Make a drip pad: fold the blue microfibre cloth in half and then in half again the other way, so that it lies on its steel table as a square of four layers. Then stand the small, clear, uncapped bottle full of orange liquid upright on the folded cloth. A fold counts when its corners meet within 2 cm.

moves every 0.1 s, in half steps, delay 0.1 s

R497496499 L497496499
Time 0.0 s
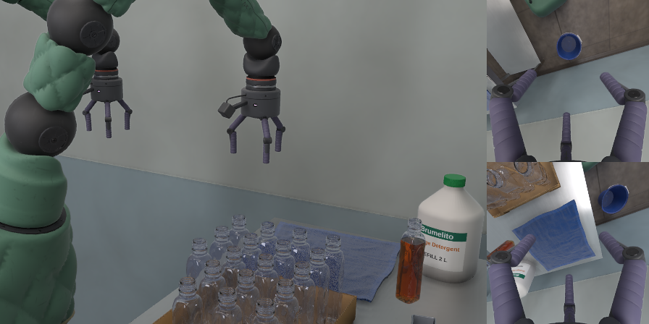C516 R511590571500600500404500529102e464480515 L412598650500600500404500529102e353497598

R497502499 L497502499
R497516499e504520505 L497516499e503522503
R497534497e504538505 L497536497e503540503
R497552497e504552505 L497554497e504554505
R497554497e505554506 L497554499e502556505
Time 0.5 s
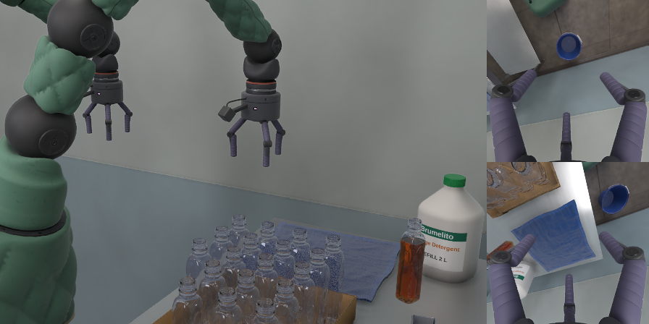C516 R510594571500600500404500529102e464485515 L412602650500600500404500529102e353502598

R497550499e504552505 L497550499e502554504
R497544499e503552503 L497544499e501554502
R497532499e497548499 L497534499e499550498
L497518497
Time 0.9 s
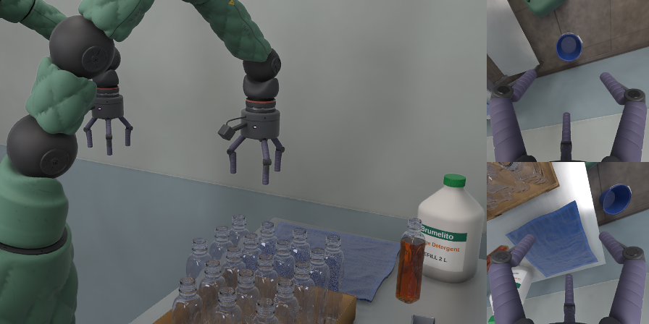C516 R511602571500600500404500529102e464492515 L412610651500600500404500529102e353509598

hold
hold
hold
hold
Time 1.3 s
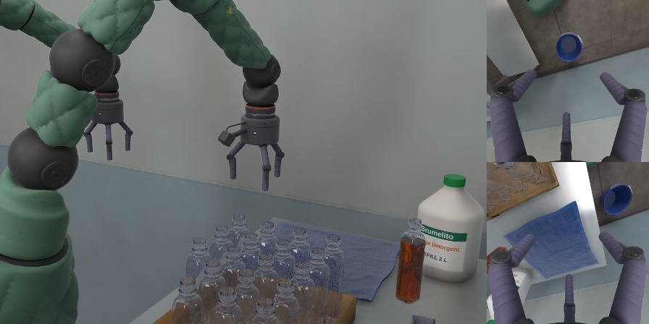C516 R510605571500600500404500529102e464495515 L411613650500600500404500529102e353512598

hold
R509504491501508497496 L517502479501508497496
R520512482503516492489 L540508458503516492489
R538522472504526489500 L566516431504526489500
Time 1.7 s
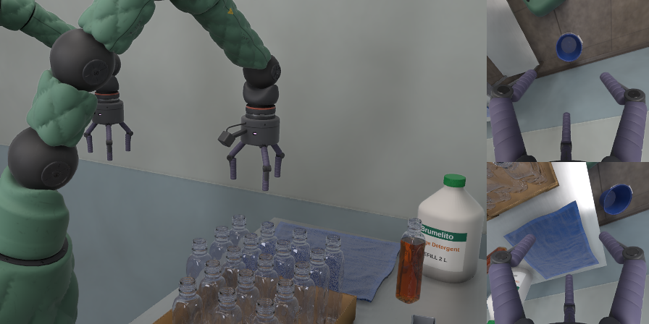C516 R511605571500600500404500529102e464495515 L412613650500600500404500529102e353512597

R548528465505532487483 L583520415505534487484
R554532463504536485500 L592524406504538485500
R555534460504538485486 L596524405503538483493
R555534460503538483500 L595524403503538483500
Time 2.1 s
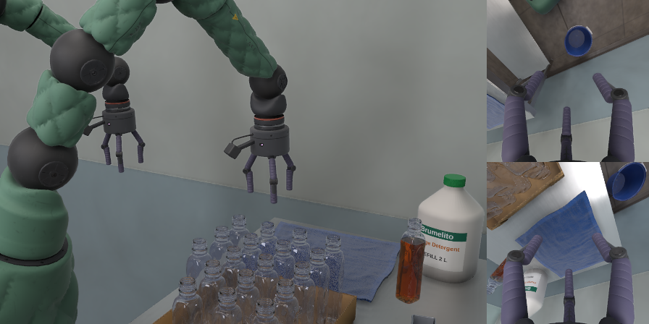C516 R520611565508600502412506548083e466497514 L428617635508600502413506549082e361511592

R555532460503538483493 L595524403503538483493
R555532460505538482500 L595524403503538483500
R556532460505540482493 L595524403503538483493
R557532461505540482500 L597524402503538483500
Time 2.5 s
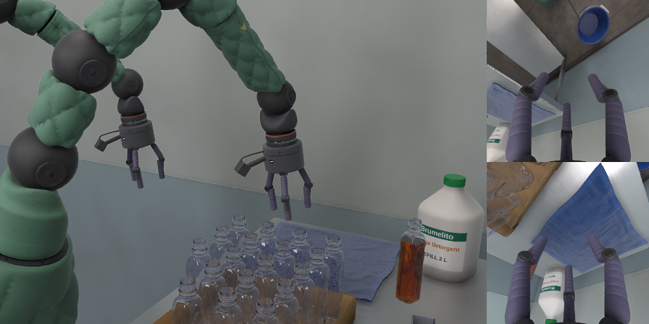C516 R530617559518598502427512567069e470500514 L444622619518598501427512567069e370512586

R555532462504540485493 L597524402505538482494
R555532460504538485500 L597524402505538482500
R555532460504538485493 L595524403505538482493
R556532460505538482500 L595524403503540483500
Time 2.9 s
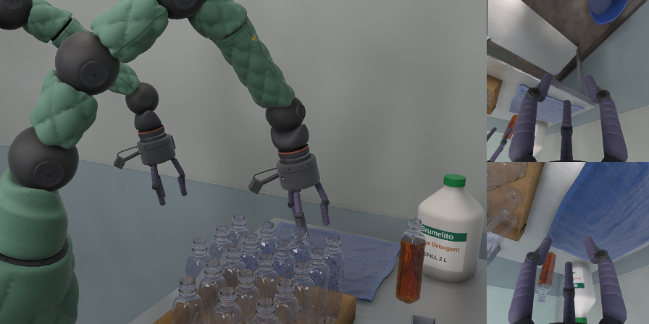C516 R539623553525597499443515581058e473503514 L459626605525597500443515580058e377514581

R555532460505538482493 L594524401504540485493
R555532460505538482500 L597524402503540483500
R555532460503538483494 L597524402503538483494
R555532460503538483500 L595524403503538483500
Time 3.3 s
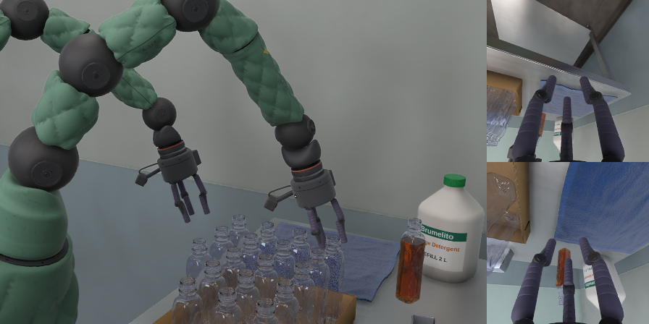C516 R549629547534594496464517592044e477508515 L476631588533594495464517592044e388519574

R553530461504538485497 L592522406503536483496
R544526467505532487500 L580518418504532485500
R534518474504526489500 L563514435503526488500
R519508483501516493500 L539506459
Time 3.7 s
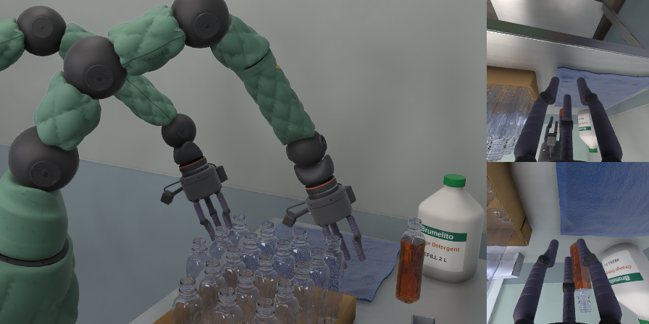C516 R559635540540591489489517598035e483516516 L493636571540591489488517598034e400527566

L518500481500508496500
hold
R497496499
L497496499
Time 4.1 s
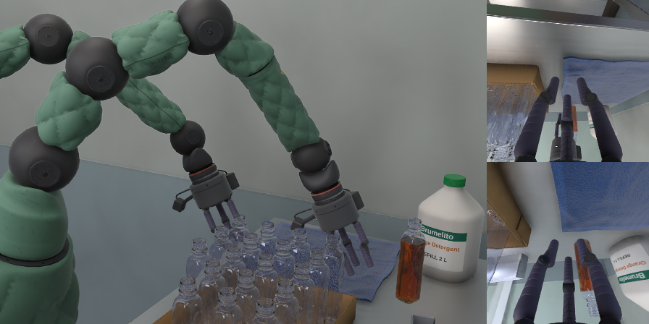C516 R561636539542590487494517598035e483517516 L497636568542590488494516598034e402529565

R497498499
hold
hold
R495494498 L495494498
R493492499
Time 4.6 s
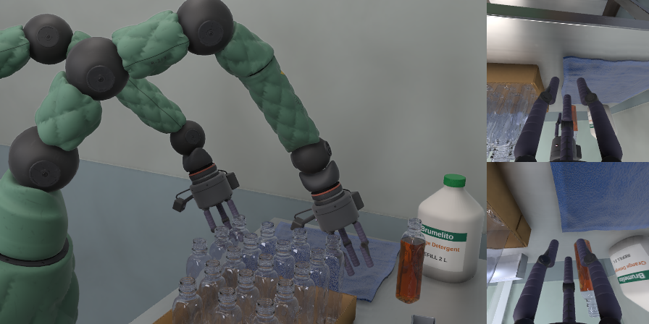C516 R561636539542590487494517598035e483517516 L497636568542590487494517598034e402529565

L495494498
hold
hold
R504516494 L505514496
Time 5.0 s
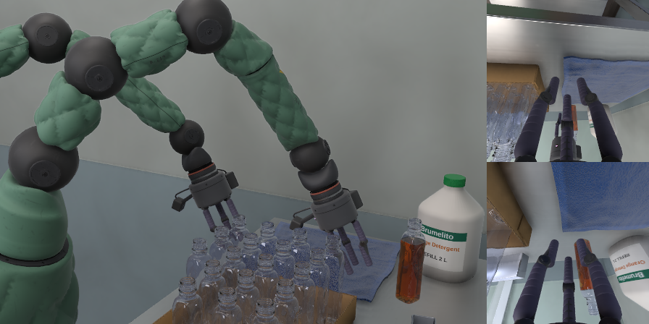C516 R561636539542590487494517598035e483517516 L497636567542590487494517598034e401528565

R511534491 L511532495
R518552487 L518550492
R521554488 L521556493
R517550488 L517552494
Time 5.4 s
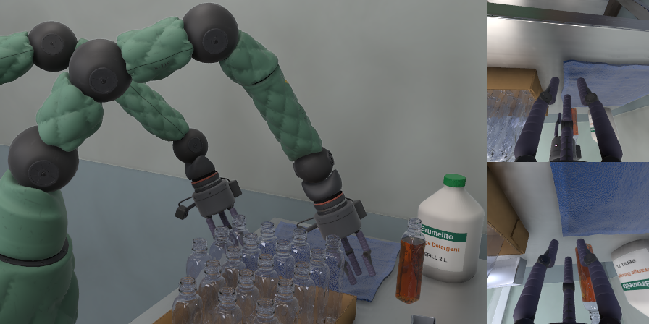C516 R564644537542590487494517598035e487523516 L500643567541590487494517598034e405535564

R511540491 L511542495
R505530496 L505530496
R499522498 L499522498
hold
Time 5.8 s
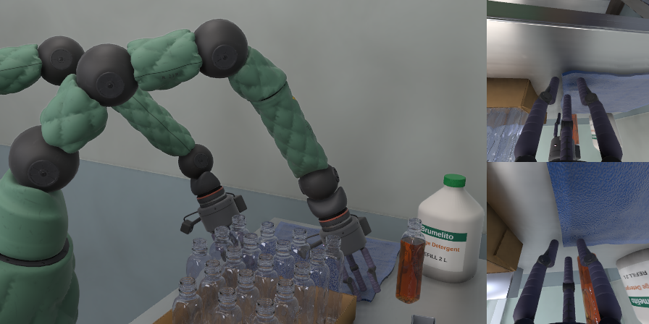C516 R565650536542590487494517598035e490527517 L502650566542590487494517598034e407540564

hold
hold
hold
R497502497 L499504498
R497504497 L501508497
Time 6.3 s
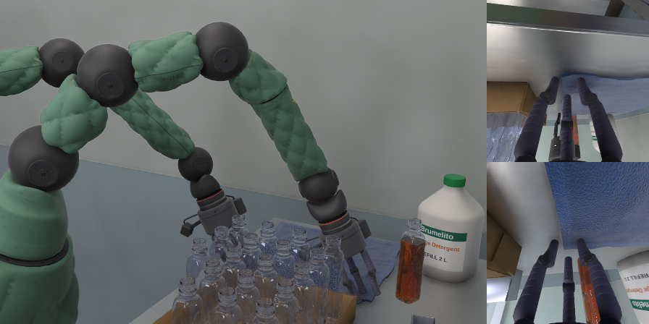C516 R566651536542590487494517598035e490528517 L502651566542590488494517598034e408541564

L501508497
hold
hold
R498502501500500500486 L500506500500500500486
R497502503500500500475 L499504503499500498476
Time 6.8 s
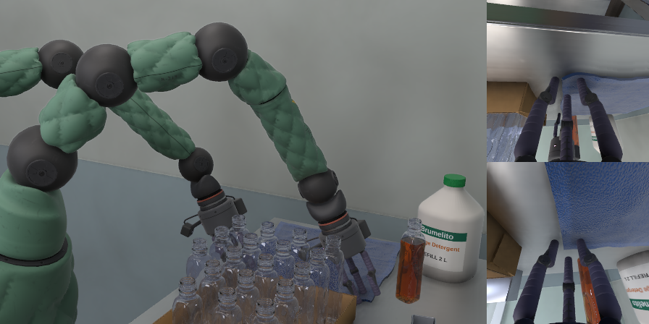C516 R565651536542590488494517598035e490529517 L502651566541590487494517598034e408542564

R497504508 L499504507
R497506512500500500466 L500506511501500497466
R496508515 L500506515
R498506514 L499506513500500500500
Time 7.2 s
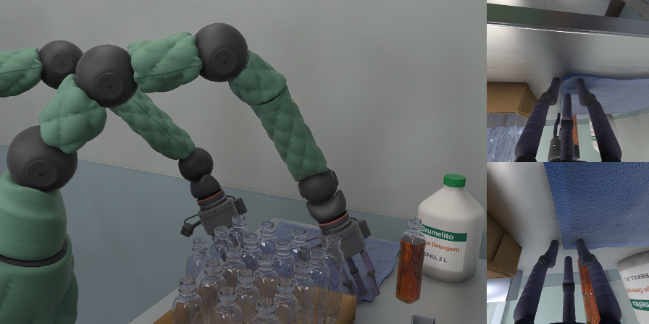C516 R566652538542590488494516598018e491529518 L502652568542590487494517598014e408542565

R495502509 L495502509
R496502506 L494502505
hold
hold
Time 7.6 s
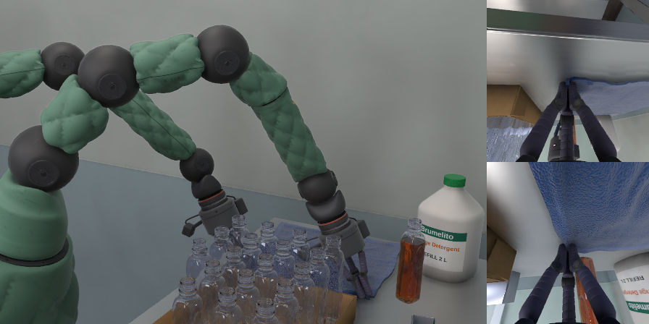C516 R566652539542590487494517598005e491530519 L502652569542590487494517598004e408543566

hold
hold
R500482509 L499484507502500499500
R504462518 L503464516505498498500
R510440533501498497500 L509444529508498494500
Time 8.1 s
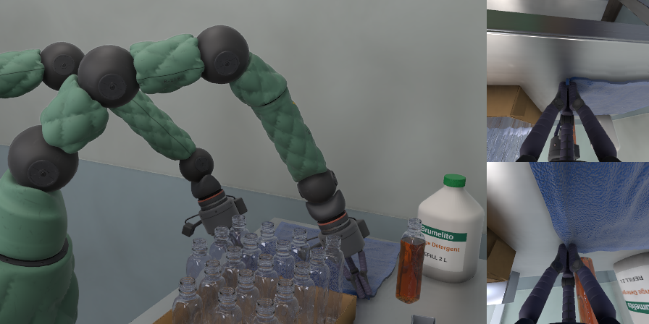C516 R566651540542590487494517598005e490529519 L502651570542590488494516598004e407542566

R516426541502498495500 L513430540511496491500
R518418551501498493500 L515422548513496490500
R522416558501500493500 L519418557517496488500
R524414564501500493500 L523416562518496487500
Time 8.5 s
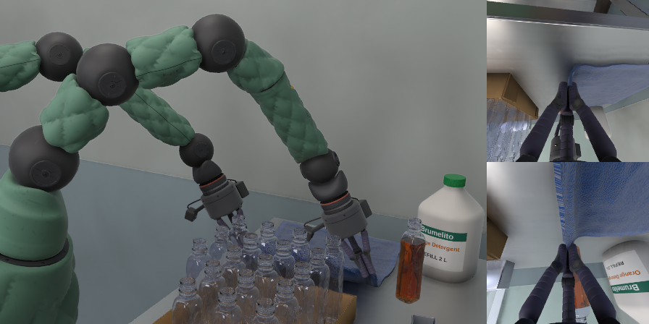C516 R568641546544589488494516598005e488525521 L504642576546588493493511599004e405537567

R525414566501500493500 L524414564518494486500
R526416567501498493500 L525414566518494486500
R527418571503498492500 L524418568519494485500
R531430578503498492500 L527430576521494484500
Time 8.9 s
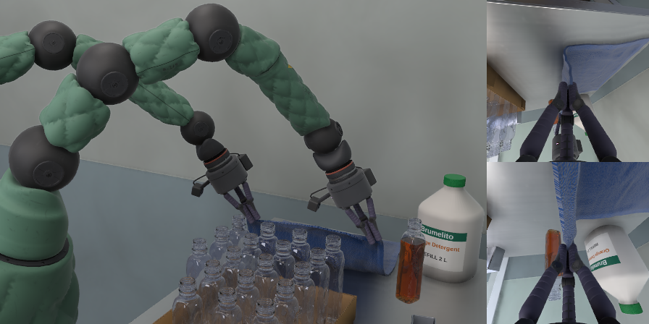C516 R573626559548587489494516599005e485520525 L509626589554584505490501600004e401531569

R533446584503500492500 L530448581525494482500
R536472591502500490500 L533474588526492480500
R536500596502498490500 L534502590526492480500
R536524591504498489500 L533526588524492480500
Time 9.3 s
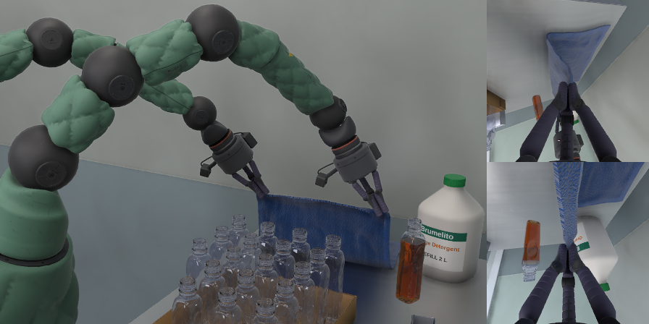C516 R579618572551585490494514599005e486522531 L514619601561578516487490599004e401532571

R535540587504498489500 L530542583522494481500e524584524
R530552577 L527554576519494485500e526590524
R526558569503498492500 L523564566517496488500e523604518
R522564558501498493500 L519568557513496490500e522608514
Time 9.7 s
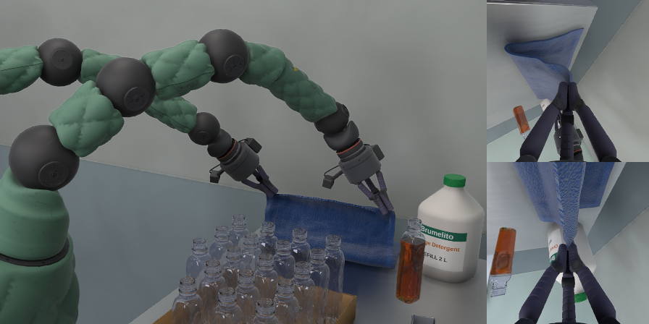C516 R585626589556583492494513599005e491538543 L521626617568567529481478596004e405547576

R520564550 L516570550e519606513
R513564540 L513568538506498495500e520598511
R510562533501500497500 L509566531
R508556527 L506560524
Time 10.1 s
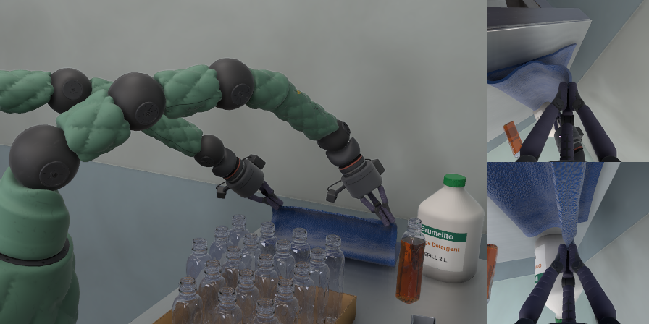C516 R589638598557582492494513599005e493552550 L524639626570564533479474594004e408563578

R507548521 L503552521
R501532513 L499534512
R500514504 L497516503
L495502498
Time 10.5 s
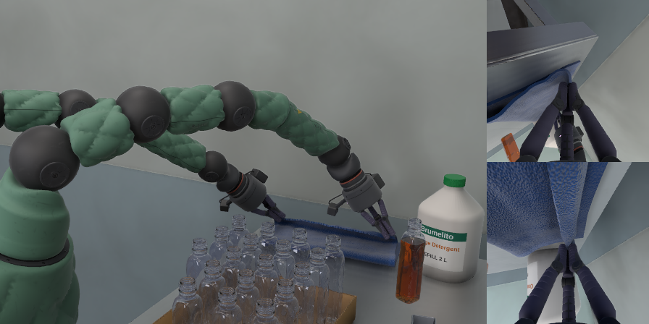C516 R591646601558581492495513599005e494559553 L526647629570563534479473594004e409570579

hold
hold
hold
hold
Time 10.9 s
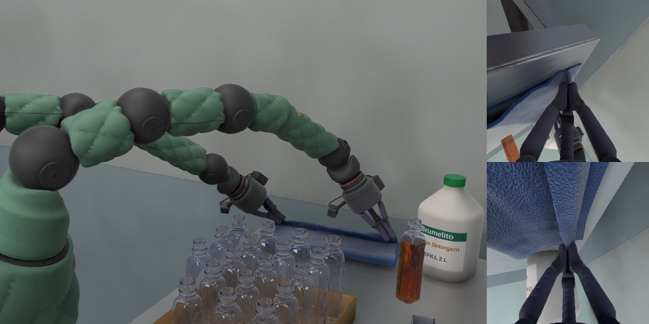C516 R591646601558581493494513599005e494560553 L526647630570563534479473594004e409571579

hold
R496494495 L490496493
hold
hold
hold
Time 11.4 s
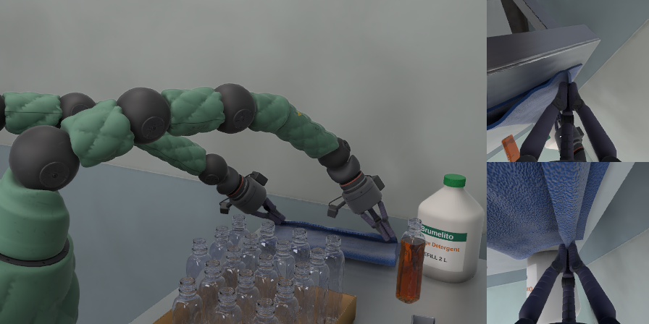C516 R591646601558581493494513599005e494560553 L525648629570563534479473594004e409571579

hold
hold
R493470490 L490470487
R490446478 L485446476
R485420465 L479420463500500500500
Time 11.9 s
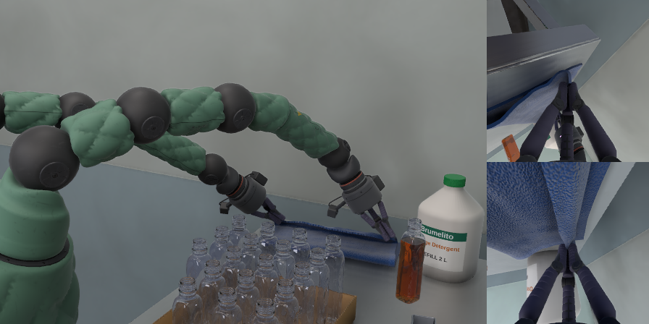C516 R590645601558581493494513599005e494556552 L525646629570563534479473594004e408567578

R477410453 L474412452496500502500
R475410443499500503500 L471410445494502505500
R473412433 L470412437492502506500
R470420423498502505500 L470420428489504505500
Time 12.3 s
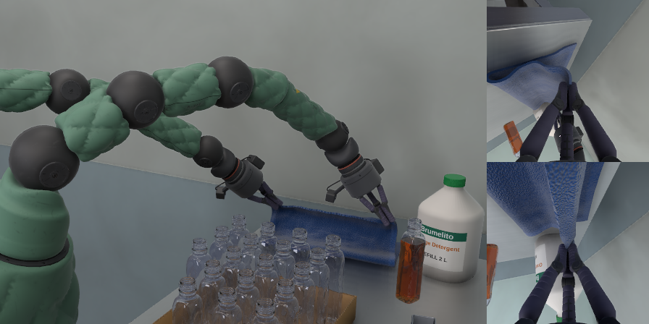C516 R587630593558581493494513599005e491540544 L522632621569564532479475595004e405551575

R469428415499502507500 L470430423486506504500
R467440407497502508500 L471442421485506500500
R472454412497500508500 L475454430486506498500
R485476447497500503500 L490478463494504492500
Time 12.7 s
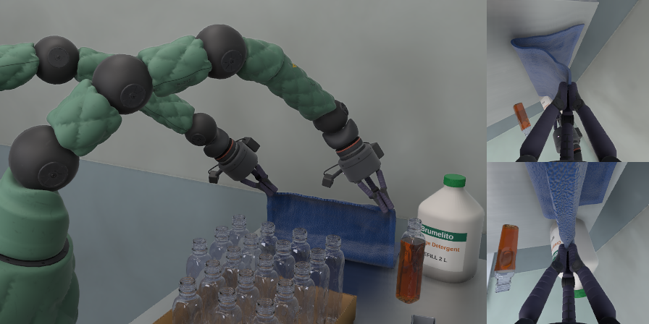C516 R582619579555583492494514599005e488526534 L518620609569567525482482597004e401536572

R503498492500500500500 L507502506505500487500
R518522536500500496500 L521526543514496483500e501588497
R529534559501500493500 L527538565520494482500e503618497
R532546567501500493500 L529546570520494482500
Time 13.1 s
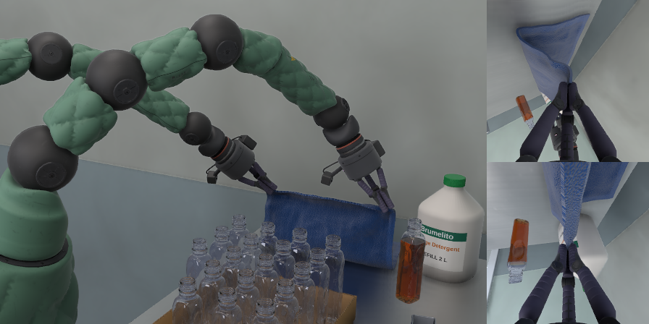C516 R583619577554584491494514599005e488527534 L519620609573563526482482597004e400540572

R530554563503498492500 L528556568519494485500
R525564557501498493500 L523564562516494486500
R523566551501498493500 L521570556513494490500
R518566545 L517570547509496491500
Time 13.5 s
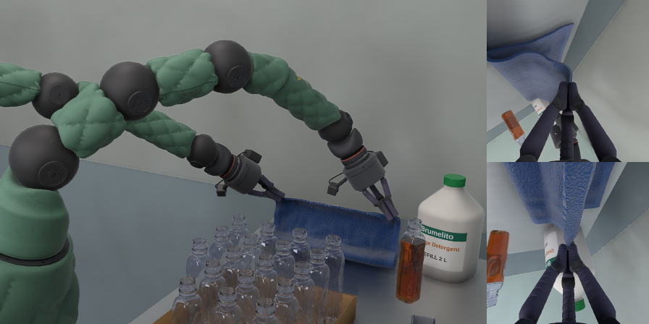C516 R589630589557582492494514599005e493543545 L525632622578553535477473593004e402567572

R514564536 L513566540
R510560528 L509562531505498496500
R509554520 L507556525
R506538513 L503540516
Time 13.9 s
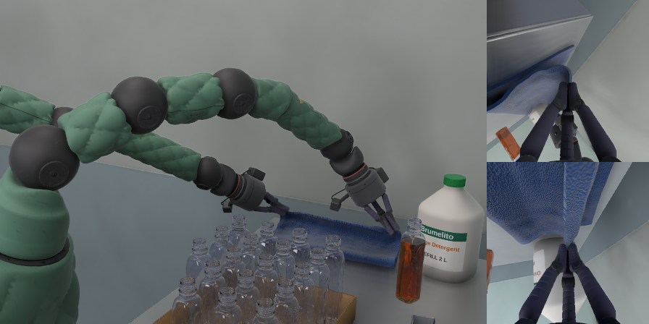C516 R592642596558581492494514599005e494556550 L528643629579549537475471592004e405582573

R502520505
R498502501
L493496499
hold
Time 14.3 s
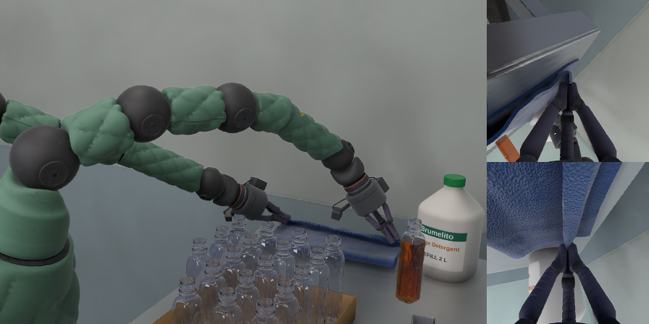C516 R593646597558581492494513599005e495559551 L529648630579549538474470592004e406586574

hold
R497496497500500500528 L495496498500500500528
R497496497
hold
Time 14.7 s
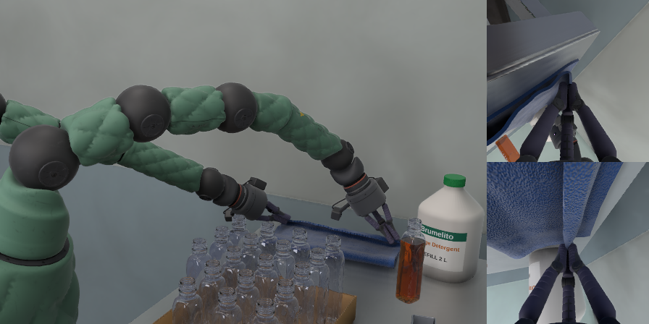C516 R592646597558581492494513599009e495559551 L529648630579549538474471592004e406585574

hold
hold
hold
L494496496
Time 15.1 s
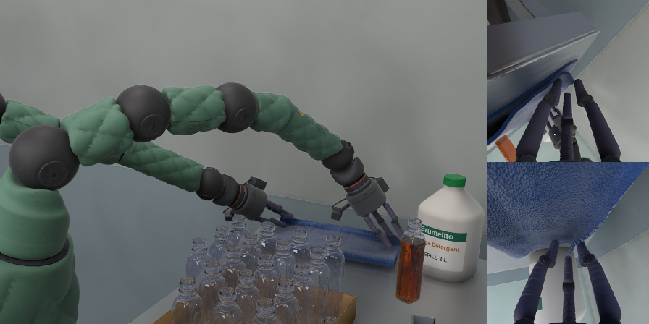C516 R593646597558581492494513599033e495559551 L529647631579549538474470592031e406585574

hold
R500496504 L496496502
R506494517 L505488515
R509488529 L505476526
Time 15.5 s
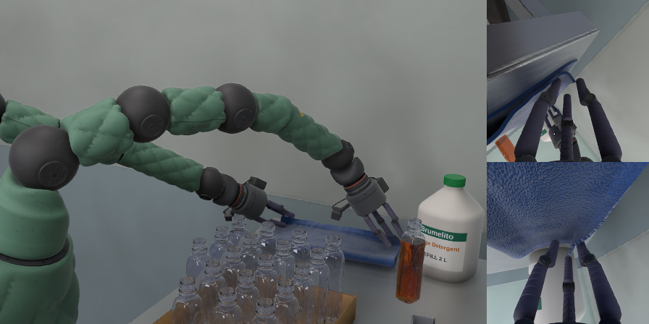C516 R593646598558581492494513599033e495559551 L529647631579549538474470592031e406585574

R501472532 L495462524
R490454526 L482450513
R476434515 L465440496
R468424506 L455440483
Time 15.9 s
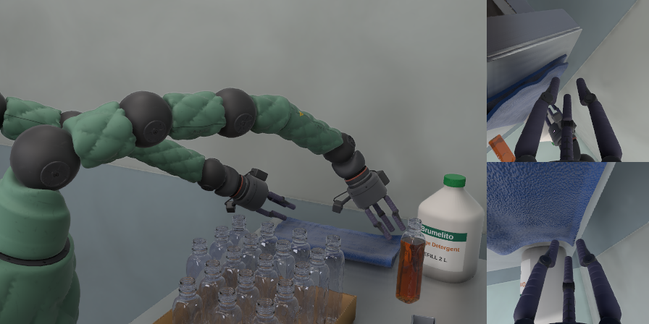C516 R593642603558581492494514599033e494562555 L529642635579549538474470592032e407580577

R466426502 L452442475
R468432501 L454448477
R474452501 L466462482
R485470500
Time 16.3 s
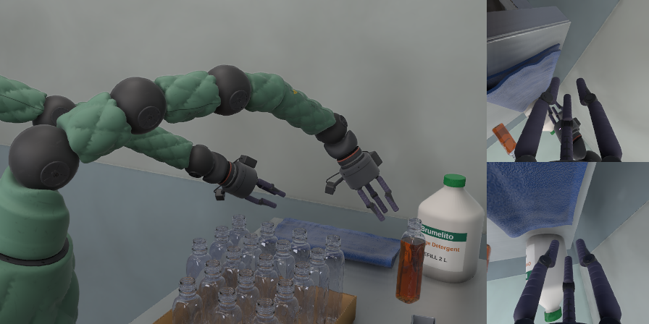C516 R588630604559581493494513599033e492551553 L522633632579549538474470592032e400572575

L490492493
hold
R497496497
hold
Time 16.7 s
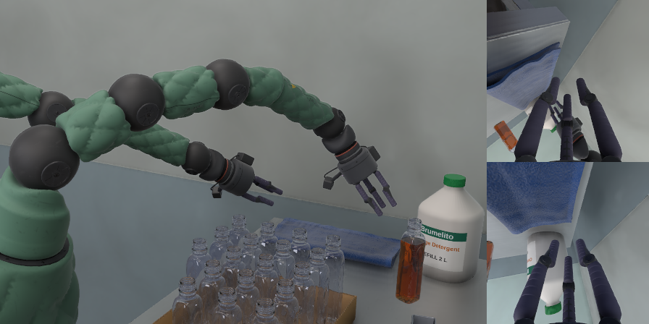C516 R587628604558581492494513599033e491548553 L521632631579549538474470592032e398569574

hold
hold
L498494501
hold
hold
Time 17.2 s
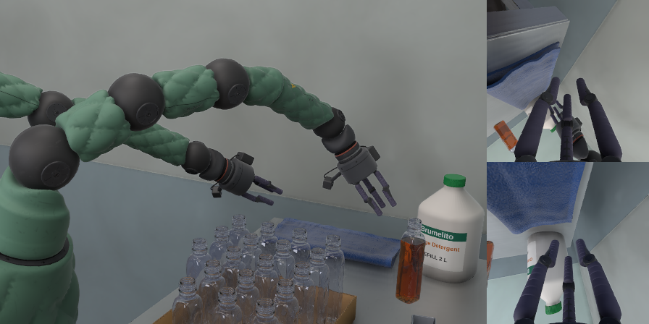C516 R587628604558581492494513599033e491548553 L521631631579549538474470592032e398569574

hold
hold
R498496495500490500500 L473490512498500505500
R498498490499480503500 L447484528493498510500
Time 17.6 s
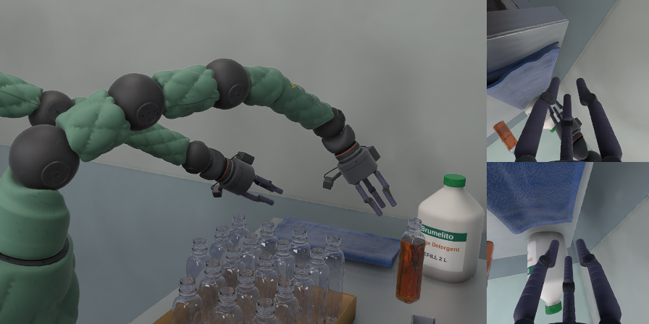C516 R587628604558581493494513599033e491548553 L521631631579549538474470592032e398569574

R500498485499472503500 L418474547491496515500
R499498483497470503503 L401470553488496518500
R500498485497468503500 L399472554488496518500
R500500485497470503500 L407474548488496518500
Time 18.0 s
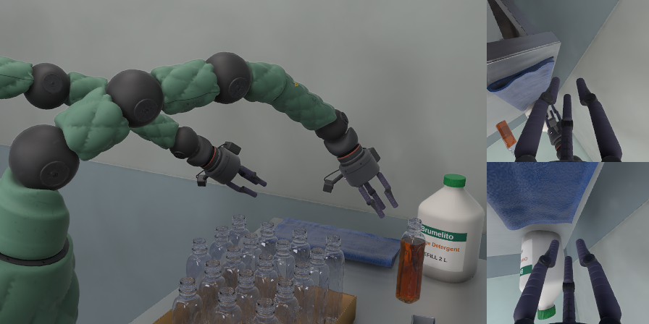C516 R588629602557582500479515597033e492544549 L508628639573557536475473593032e394555581

R500500485499472503504 L416478542489496516500e475414557
R501500487499474503500 L421478539491498515500e474430551
R499498487499474503500 L426482535493498514500e473442543
R499496487497476503500 L428482534493498514500
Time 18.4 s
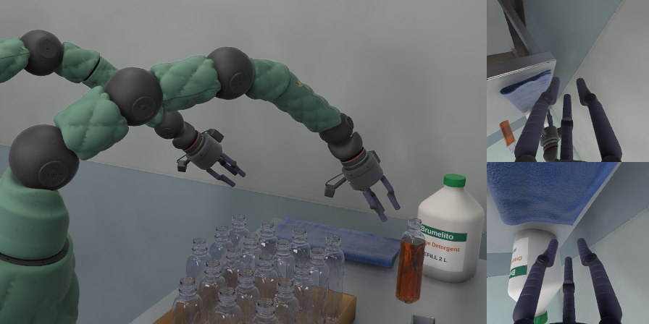C516 R588630600555583509462515591037e493541544 L495624648567566534475476594032e388539591

R499498487498474505500 L427484533491496515500
R499502483498470505500 L412474544489496516500
R498502481498464505503 L399468554488496518500
R499500478497460503500 L385464562487496521500
